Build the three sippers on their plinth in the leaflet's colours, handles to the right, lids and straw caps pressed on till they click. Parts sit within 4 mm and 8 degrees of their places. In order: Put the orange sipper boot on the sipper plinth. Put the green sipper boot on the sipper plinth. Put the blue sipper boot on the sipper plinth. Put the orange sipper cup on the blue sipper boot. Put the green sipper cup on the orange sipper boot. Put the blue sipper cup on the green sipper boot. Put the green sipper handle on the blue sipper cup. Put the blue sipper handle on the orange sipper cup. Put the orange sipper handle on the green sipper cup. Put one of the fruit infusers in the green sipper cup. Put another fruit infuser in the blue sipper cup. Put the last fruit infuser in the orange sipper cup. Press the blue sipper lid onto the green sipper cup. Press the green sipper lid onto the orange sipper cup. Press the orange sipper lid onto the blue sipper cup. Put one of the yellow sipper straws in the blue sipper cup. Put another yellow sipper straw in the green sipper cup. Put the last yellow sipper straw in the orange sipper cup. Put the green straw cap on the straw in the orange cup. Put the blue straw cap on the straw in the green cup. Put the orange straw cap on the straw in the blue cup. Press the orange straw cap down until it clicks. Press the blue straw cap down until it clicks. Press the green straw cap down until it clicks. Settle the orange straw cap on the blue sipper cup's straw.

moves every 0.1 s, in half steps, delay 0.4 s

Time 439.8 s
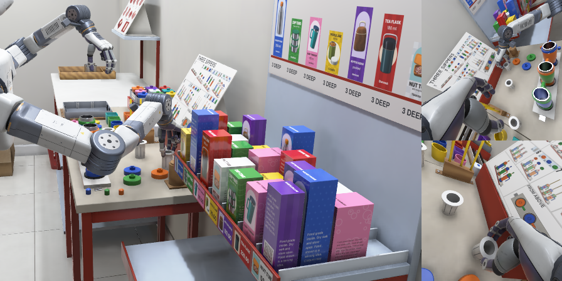C517 R469637663500600501536499593044t515516624i524576625m506575625r490540565l479539559e433608565 L399576714500600500407500537058t515490625i524417625m506417626r490460566l479461560e311569749

R409426493
R401432493
R400438491498500501500
R399440492
R399438492e509466518
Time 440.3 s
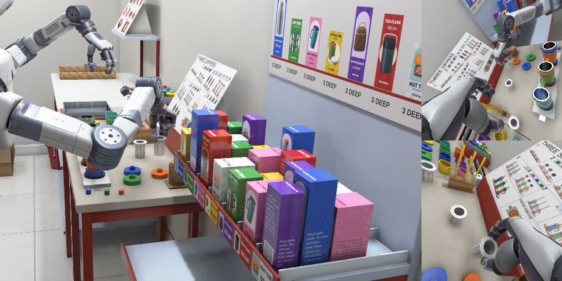C517 R457621662501600501536499593044t515516624i523576625m506574625r491540562l478539556e436602564 L399576714500600500407500537058t515490625i524417625m506417626r490460566l479461560e311569749

R397436493e509462525
R399438492
R399440492e506450536
R399440492e512416523
R403454492498500501500e510408520
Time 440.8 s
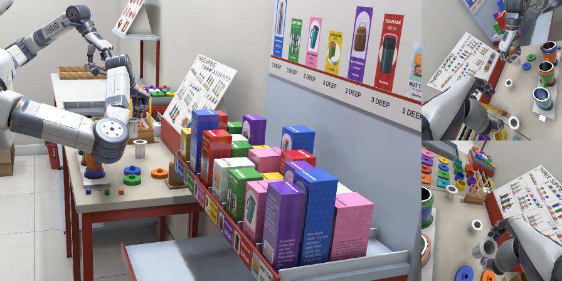C517 R433605660501600501537499593044t515516624i523576625m506574625r491540561l478539556e437596567 L399576714500600500407500537058t515490625i524417625m506417626r490460566l479461560e311569749

R413478493e505420516
R436506495t499504500i500498500r499501499l500501499e501450509
R463526497
R487528498
R497520499
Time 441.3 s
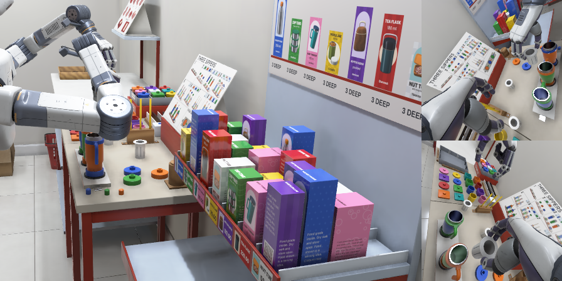C517 R411593659501600501537499593044t515516624i523576625m506574625r491540561l478539556e439582572 L399576714500600500407500537058t515490625i524417625m506417626r490460566l479461560e311569749

hold
R500500500
hold
hold
R499504498
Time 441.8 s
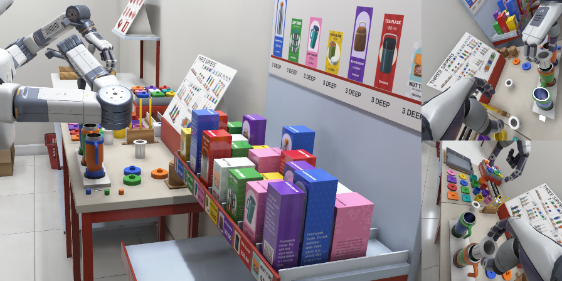C517 R402596658500600500537500593044t514516625i524576625m506574625r490541561l478540555e439578572 L399576714500600500407500537058t515490625i524417625m506417626r490460566l479461560e311569749

R499510498
R499512498
R499512498
R500516500
R500522500
R500532500
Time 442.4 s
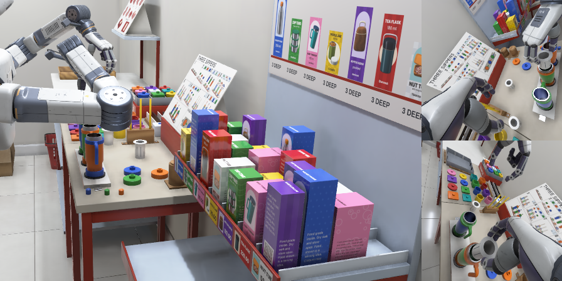C517 R402597658500600500537500593044t514516625i524576625m506574625r490541561l478540555e439579572 L399576714500600500407500537058t515490625i524417625m506417626r490460566l479461560e311569749

R500540500
R500548500
R502548499
R502540499
R500532500
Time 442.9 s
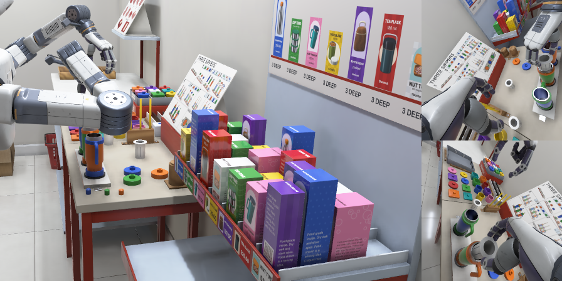C517 R402603658500600500537500593044t514516625i524576625m506574625r490541561l478540555e439583571 L399576714500600500407500537058t515490625i524417625m506417626r490460566l479461560e311569749

R498520501
R500514500t501505499m500498500
hold
R500504500
hold
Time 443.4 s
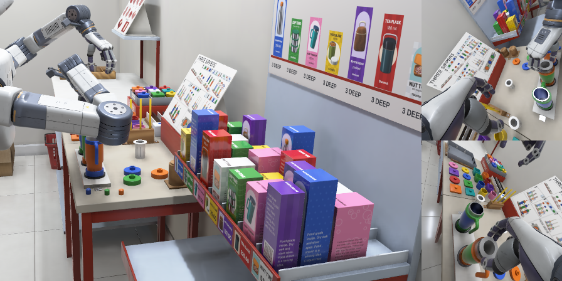C517 R402612657500600500537500593044t514516625i524576625m506574625r490541561l478540555e439588569 L399576714500600500407500537058t515490625i524417625m506417626r490460566l479461560e311569749

hold
Rt500502500i500499500m500499500
Rt500501500i500501500m500499500
Rt500498500i500502500m500502500
Rt500496500i500504500m500505500
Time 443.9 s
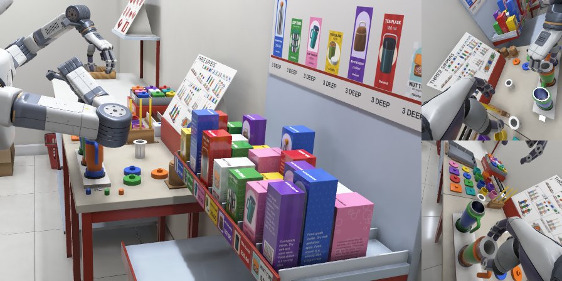C517 R402613658500600500537500593044t515516624i524576625m506575625r490541561l478540555e439589569 L399576714500600500407500537058t515490625i524417625m506417626r490460566l479461560e311569749

Rt500494500i500506500m500508500r500500501l500500501
Rm500507500r500500502l501499502
Rt501499500m500503500l501499503
Rr500500502l501499503
R503484501r500500502l500500502 L493494511
R505454504500498500500r500500502l500500502 L482484532
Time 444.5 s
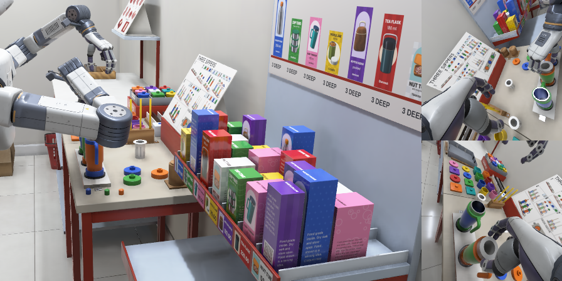C517 R402614658500600500537500593053t514512624i524580626m506580626r490541561l478540555e439589569 L399576714500600500407500537058t515490625i524417625m506417626r490460566l479461560e311569749

R523446518500496500500r500500502 L472478553
R551468544498492501500 L466480566
R575506564498490501500r500499501 L469496560
R586534569500490500500 L481520538
R586550569502490499500 L492528517
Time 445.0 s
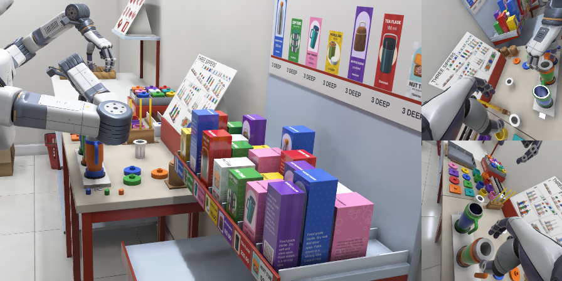C517 R403607659500600500536500593057t515511624i524583626m506583626r490541565l478539559e439586570 L396573719500600500407500537058t515490625i524417625m506417626r490460566l479461560e308569749

R583554566502490499500e492522521 L498518504
R583556566502492499500e491520527
R582556567502492499500e489518535
R577556563502492499500e487518539
R567554555502492499500
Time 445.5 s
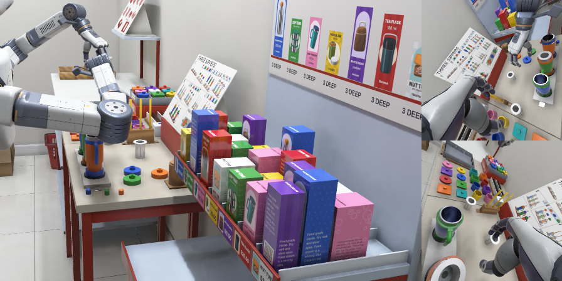C517 R420613673500600499528501596057t515511624i524583626m506583626r490540566l478539560e438588573 L392576727500600500407500537058t515490625i524417625m506417626r490460566l479461560e302570748

R551554541502492499500
R528552523
R511540510
R502524503
hold
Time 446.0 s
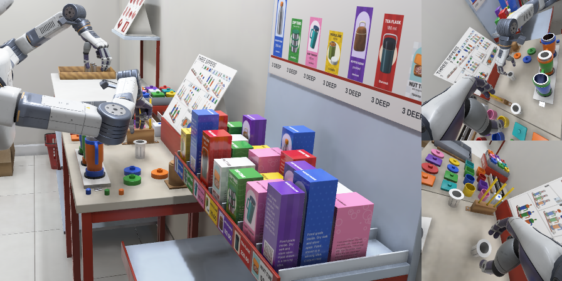C517 R439625687500600499522501598057t515511624i524583626m506583626r490540566l478539560e435592582 L392576728500600500407500537058t515490625i524417625m506417626r490460566l479461560e302570748

hold
hold
R500510500
R500522500502500499500
R500528500
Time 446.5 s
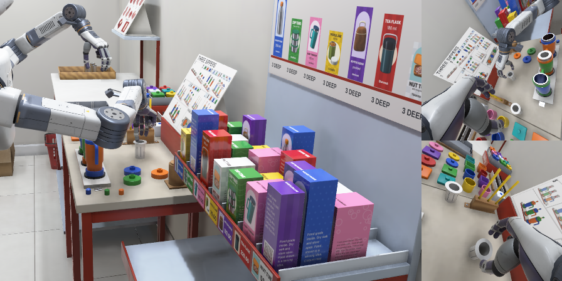C517 R441632690500600500520500598057t515511624i524583626m506583626r490540566l478539560e434596584 L392576727500600500407500537058t515490625i524417625m506417626r490460566l479461560e302570748

R499526498
R500516500
hold
hold
hold
Rt500505500i500495500m500495500
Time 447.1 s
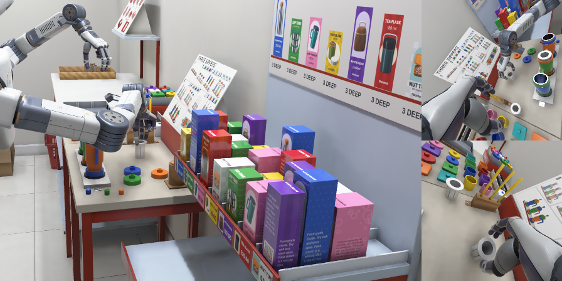C517 R441637689500600501520499598057t515511624i524583626m506583626r490540566l478539560e433599584 L392576728500600500407500537058t515490625i524417625m506417626r490460566l479461560e302570748

hold
Rt500505500i500495500m500495500
Rt500504500i500495500m500494500
Rt500504500i500495500m500494500
Rt500499500i500494500m500499500
Rt500502500i500499500m500499499
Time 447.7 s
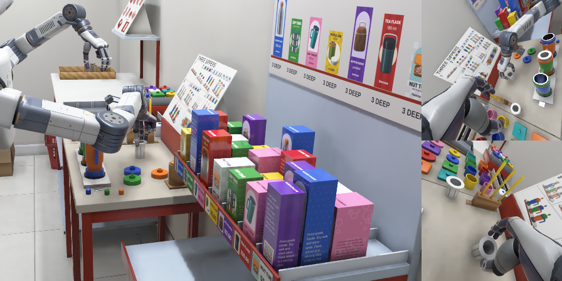C517 R441637690500600501520499598050t515514624i524579626m506579626r490540566l478539560e433599584 L392576727500600500407500537058t515490625i524417625m506417626r490460566l479461560e302570748

Rt500505500m500498499r500501498l501500498
R500484500500502500500t500507499i500499499m500497499r500500497
R500452500500508500500r500500497l501500497
R497416499500514500500t500505499r500500497
R496392500500520500500t500504500r500501498l500501498e512438509
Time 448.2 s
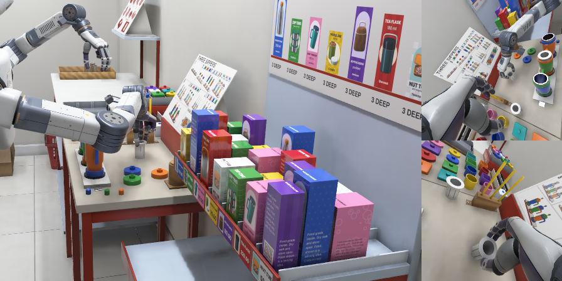C517 R441637690500600501520499598045t515514624i524574626m506575626r490540566l478539560e433599584 L392576728500600500407500537058t515490625i524417625m506417626r490460566l479461560e302570748

R483384499500522500500
R465386496500522500500
R439402496500522500500
R416418493498524501500
R399438492498524501500
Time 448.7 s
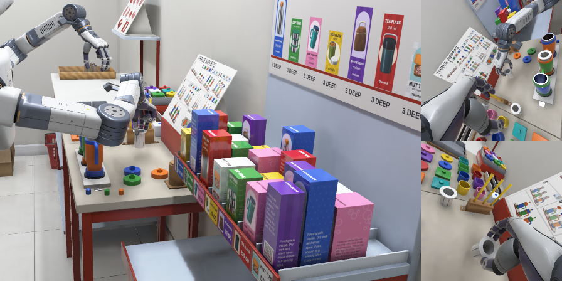C517 R441624690500600501528499596044t515516624i524575625m506575625r490540562l479540556e434592585 L392576727500600500407500537058t515490625i524417625m506417626r490460566l479461560e302570748

R389450492498524501500e491444531
R386462491500524500500e487416529
R383466490498522501500e480386529
R390474490498522501500e471384530
R400480491498520501500e464392529
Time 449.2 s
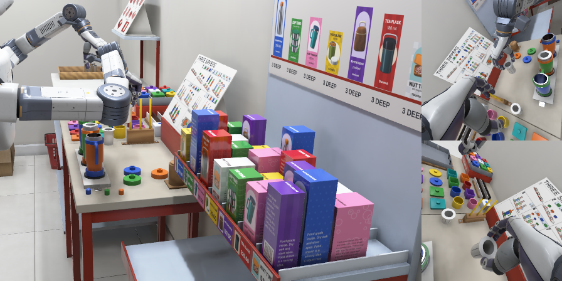C517 R423600688500600501548499588044t515516625i524575625m506575625r490541562l479540556e434577591 L392576727500600500407500537058t515490625i524417625m506417626r490460566l479461560e302570748

R424496495498516501500e464412525
R453516496499510503500e473440514
R480522498499506503500e485468507
R494516499t501505499i499498500r500500499
R500504500500500500500
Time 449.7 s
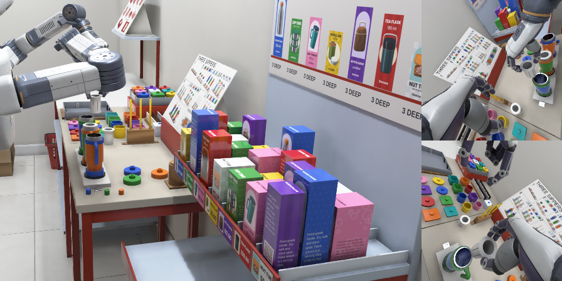C517 R399594686501600500562499578044t515516625i524575625m506575625r490541562l479540556e429555597 L392576727500600500407500537058t515490625i524417625m506417626r490460566l479461560e302571748

hold
hold
R502504499e500494496 L500500500
R503510498e499488494
R503512498
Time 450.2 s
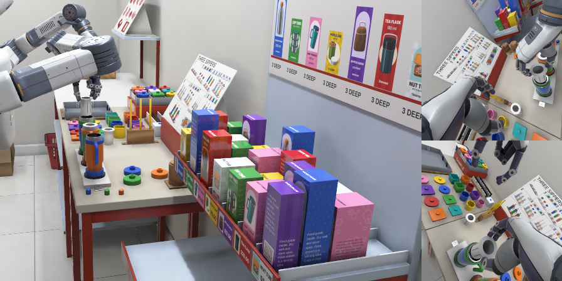C517 R392597686500600500566500575044t516516624i524575625m506575625r490541561l479540556e425547599 L392576727500600500407500537058t515490625i524417625m506417626r490460566l479461560e302570748

R502510499
R500516500
R500522500
R500532500
R500540500
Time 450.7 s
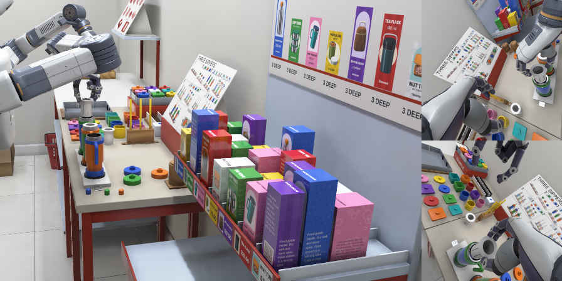C517 R393598685500600500566500575044t516516624i524575625m506575625r490541561l479540556e425546598 L392576727500600500407500537058t515490625i524417625m506417626r490460566l479461560e302570748

R500548500
R498548501
R498542501
R500532500e505524504
R502520499e504520502
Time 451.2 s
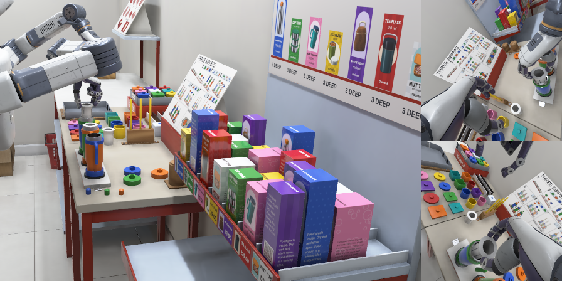C517 R393604685500600500566500575044t516516624i524575625m506575625r490541561l479540556e426549599 L392576727500600500407500537058t515490625i524417625m506417626r490460566l479461560e302570748

R502514499
hold
R500506500
hold
hold
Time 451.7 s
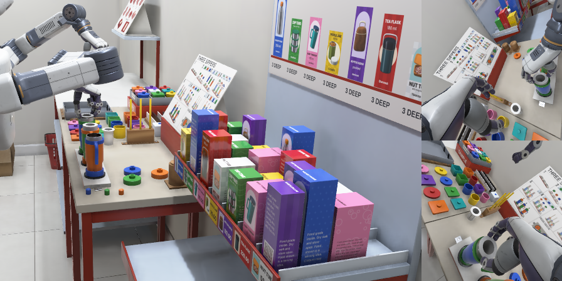C517 R393613685500600500566500575044t516516624i524575625m506575625r490541561l479540556e427555600 L392576728500600500407500537058t515490625i524417625m506417626r490460566l479461560e302570748

R501500502
hold
hold
hold
R500500500
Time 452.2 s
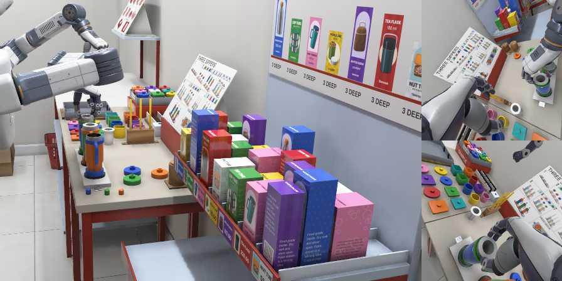C517 R392614685500600500566500575044t516516624i524575625m506575625r490541561l479540556e427555600 L392576727500600500407500537058t515490625i524417625m506417626r490460566l479461560e302571748

hold
hold
hold
hold
Rt500502500i500498500m500499500
Rt500499500i500499500m500500501
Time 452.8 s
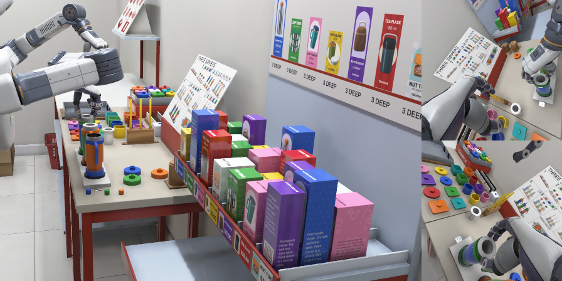C517 R393613685500600500566500575045t516515624i524575625m506575626r490541561l479540556e427555601 L392576727500600500407500537058t515490625i524417625m506417626r490460566l479461560e302571748

Rt500498500i500502500m500502500
Rt500496500i500505500m500505500
Rt500494500i500508500m500508499r500500501l500500501
Ri500506500m500506500r500500502l500500502
Rt500499500i500503500r500500504
Rr500500502l500500502
R505490492r500500502 L504506500
R511470479r500500502 L509516499
R524456455500498500500l500499501 L515542498
R538454425500496500500 L518572496
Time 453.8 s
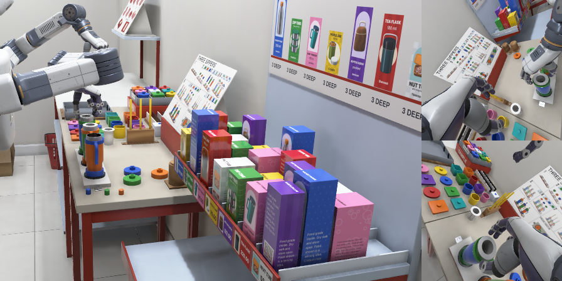C517 R393613685500600500566500575058t515509624i524583625m506582625r490541563l478540557e427555601 L392576727500600500407500537058t515490625i524417625m506417626r490460566l479461560e302571748

R550460403500496500500 L520598495
R555462395500496500500l501500501e534482377 L522608493
R555462395500494500500 L521608496
R553460396 L522608498
R552460397498494501500 L520608497
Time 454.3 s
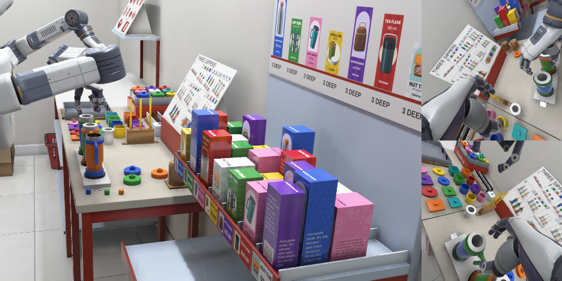C517 R397607678500600500565500576057t515511624i524583625m506582625r490540566l478539559e431552592 L394583727500600500407500537058t515490625i524417625m506417626r490460566l479461560e301571748

R553460396 L521608496
R554460398498494501500e491504364 L520600497
R553460396e480506366 L518592498
R555460395499494498500e470510368 L513576499
R553462396e463518372 L508560497
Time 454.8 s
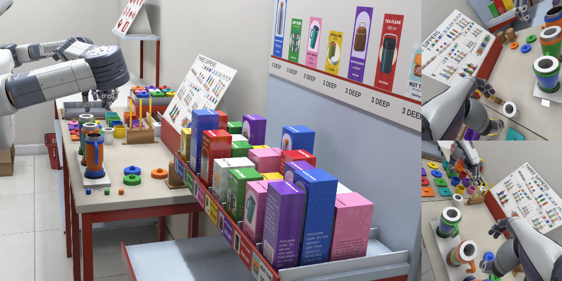C517 R411596650500600501561499579057t515511624i524583625m506582625r490541566l479539560e437550554 L400612726500600500407500537058t515490625i524417625m506417626r490460566l479461560e298574747

R553462396498494501500e455522379 L506538499
R553460396e450524390 L502520499
R554460398498496501500e448524401
R554460398500496500500e444524410
R553460396500494500500 L500498500
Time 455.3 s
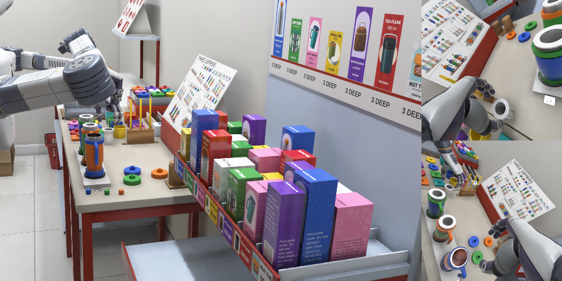C517 R423588627501600501559499581057t515511624i524583625m506582625r490541566l479539560e432552528 L403630726500600500407500537058t515490625i524417625m506417626r490460566l479461560e301576748

R555462395500494500500
R552466402
R547472409497496499500
R538490429497496499500
R524514455
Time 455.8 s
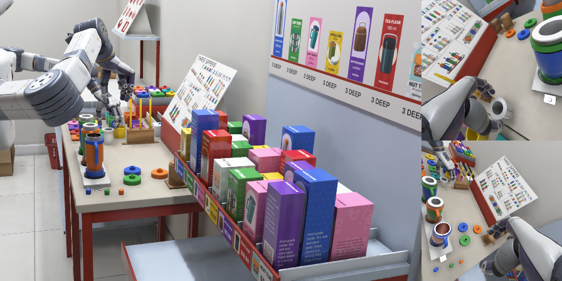C517 R437577600500600501555499584057t515511624i524583625m506582625r490541566l479539560e416560500 L403633726500600500407500537058t515490625i524417625m506417626r490460566l479461560e301576748

R511526479
R503520493
hold
hold
hold
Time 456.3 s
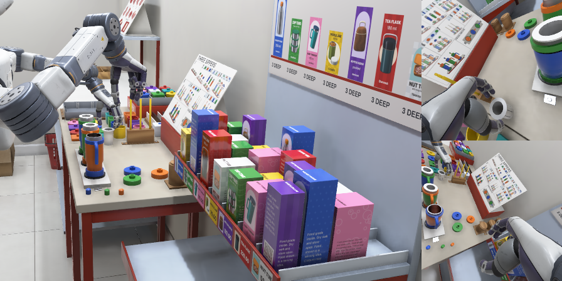C517 R445574583500600500552500585057t515511624i524583625m506582625r490541566l479539560e409564493 L403632726500600500407500537058t515490625i524417625m506417626r490460566l479461560e301576748

L500510500
L501520502499500498500
L501526502
L500524500499500498500
L500516500
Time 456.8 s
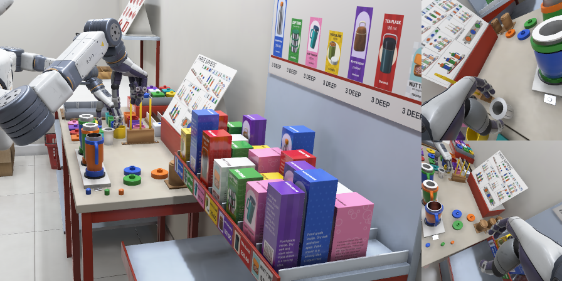C517 R446576582500600500552500585057t515511624i524583625m506582625r490541566l479539560e408565492 L403632726500600500407500537058t515490625i524417625m506417626r490460566l479461560e301576748

hold
L500500500
hold
hold
Lt500495500i500505500m501505500
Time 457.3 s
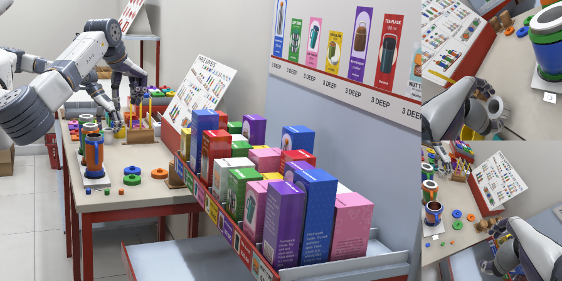C517 R446576582500600500552500585057t515511624i524583625m506582625r490541566l479539560e408565492 L404637726501600499407501537058t515490625i524417625m506417626r490460566l479461560e302577748

hold
Li500505500m500505500
Lt500496500i500505500m500505500
Lt500496500i500505500m500506500
Lt500501500i500505500m500501500
Li500505500
Lt500496499i499501500m500503499
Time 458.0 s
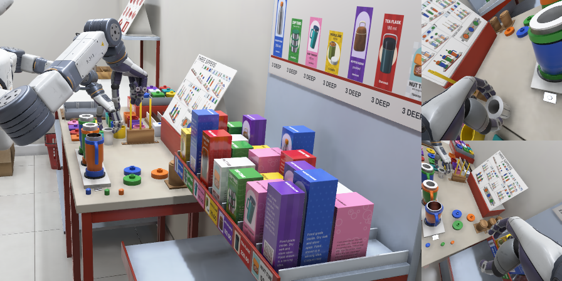C517 R446576582500600500552500585057t515511624i524583625m506582625r490541566l479539560e408565492 L404637726501600499407501537048t515485625i524422625m506422626r490460566l479461560e301577748

Lt500493499r500500498l500500498
Lr500500497
L500482500500498500500i500502500l501500497
L500452500500496500500r500499498
L500418500500494500500i500502499r500499498l500499498
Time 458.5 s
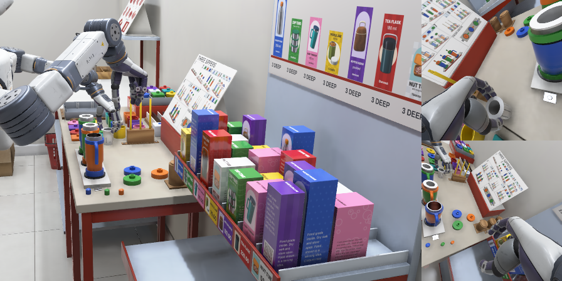C517 R446576582500600500552500585057t515511624i524583625m506582625r490541566l479539560e408565492 L404637726501600499407501537045t515485624i524426626m506425625r490460566l479461560e301577748

L500398500500494500500
L499386498500492500500
L500382496500492500500
L502388480501490502500
L505398455501492502500
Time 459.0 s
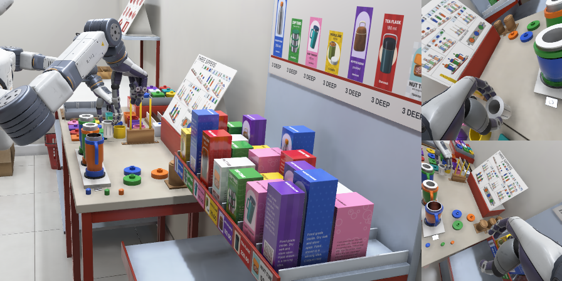C517 R446576582500600500552500585057t515511624i524583625m506582625r490541566l479539560e408565492 L404624726501600499406501534044t515484624i524426625m506425625r490459561l479460556e300575748

L507418428501492502500
Re500502500 L509442405500492500500e555488508
L511466392498490501500e563484506
Re497494499 L510482383498490501500
L510492380498490501500
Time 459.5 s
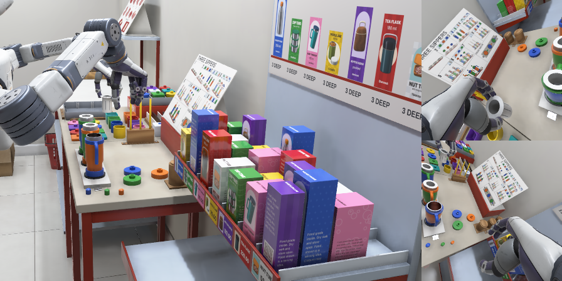C517 R446576582500600500552500585057t515511624i524583625m506582625r490541566l479539560e408565492 L404600720501600500404501527044t515484624i524426625m506425625r490459561l478460556e303574748

L511496382500492500500
L511496382500492500500
L510496380500492500500
L510496380500490500500
L510496380498490501500e631462456
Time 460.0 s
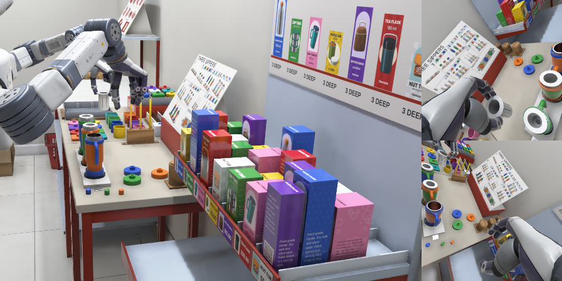C517 R446576582500600500552500585057t515511624i524583625m506582625r490541566l479539560e408564492 L407594691501600500402501519044t515484624i524426625m506425625r490459561l478460556e324570750

L510496380498492501500
L510496383500492500500
R500500500 L509496382500492500500
L511494382500490500500
L510498390500490500500e600458403
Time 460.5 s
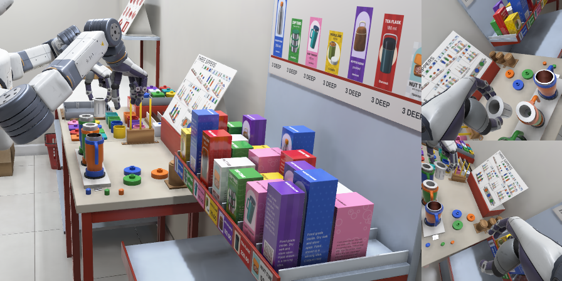C517 R446576582500600500552500585057t515511624i524583625m506582625r490541566l479539560e408564492 L409593662500600500401500512044t515484624i524426625m506425625r490459561l478460556e355563742

L508504403500492500500
L505514429
L502526458500496500500
L501528483
hold
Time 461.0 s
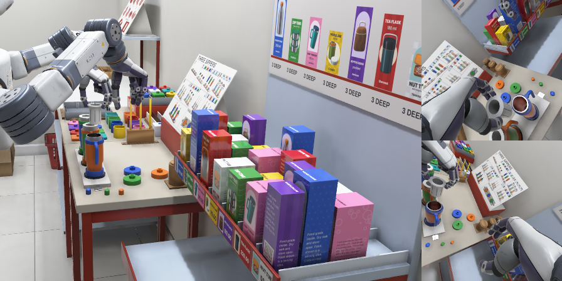C517 R446576582500600500552500585057t515511624i524583625m506582625r490541566l479539560e408564492 L411592635500600500400500504044t515484624i524426625m506425625r490459561l478460556e381553720

hold
hold
L501504502
L504510502498500501500
L504512502
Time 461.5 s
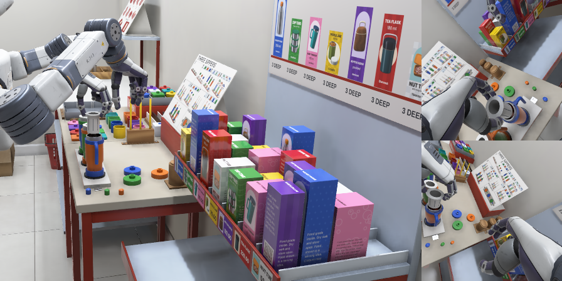C517 R446576582500600500552500585057t515511624i524583625m506582625r490541566l479539560e408564492 L412597630500600500400500502044t515484624i524426625m506425625r490459561l478460556e386554714

L501512502
L500514500t501495500i500502500m500504499
L499522498
L499532498
L499540498
L499548498
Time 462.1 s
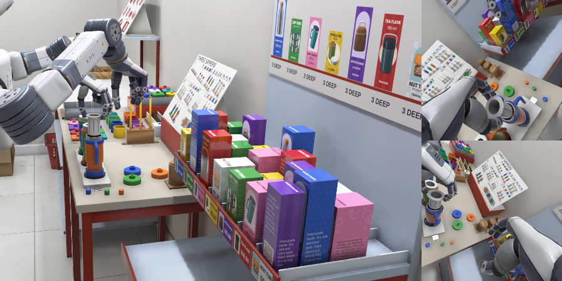C517 R446576582500600500552500585057t515511624i524583625m506582625r490541566l479539560e408564492 L412598630500600500400500502044t515484624i524426625m506425625r490459561l478460556e386555714

L499548498
L499542498
L500532500
L500520500e501508502
L500514500
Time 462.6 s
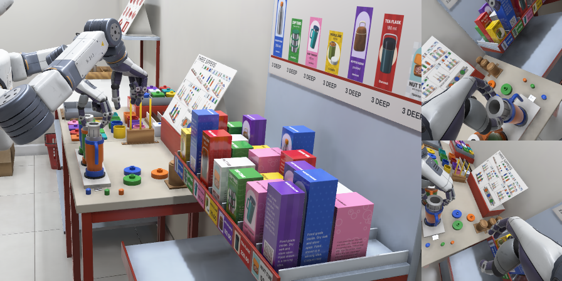C517 R446576582500600500552500585057t515511624i524583625m506582625r490541566l479539560e408564492 L412606630500600500400500502044t515485625i524426625m506425625r490459561l478460556e387560714

hold
hold
L500506500500500500500
hold
hold
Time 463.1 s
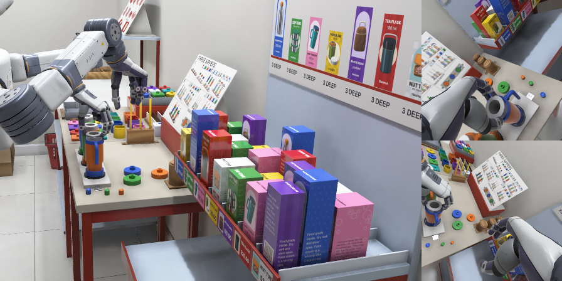C517 R446576582500600500552500585057t515511624i524583625m506582625r490541566l479539560e408564492 L412613629500600499400500502044t515485625i524426625m506426625r490459561l478460556e388564714

L500500500
hold
hold
hold
L500500500
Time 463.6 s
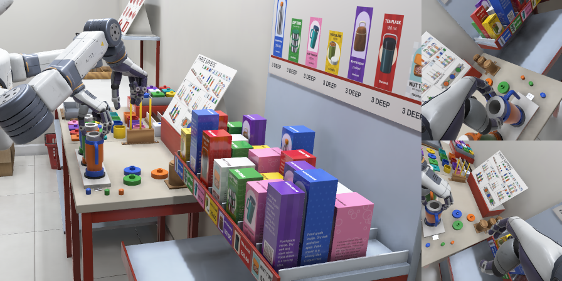C517 R446576582500600500552500585057t515511624i524583625m506582625r490541566l479539560e408564492 L412613629500600499400500502044t515485625i524426625m506426625r490459561l478460556e388564714

hold
hold
hold
hold
L500500500
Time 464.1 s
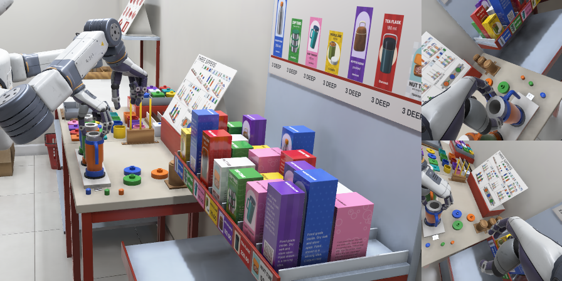C517 R446576582500600500552500585057t515511624i524583625m506582625r490541566l479539560e408564492 L412613629500600499400500502044t515485625i524426625m506426625r490459561l478460556e388564714

hold
hold
hold
Rt500496500i500504500m500505500 Lt500497500i500501500m500501500
Lt500499500i500501500m500501500
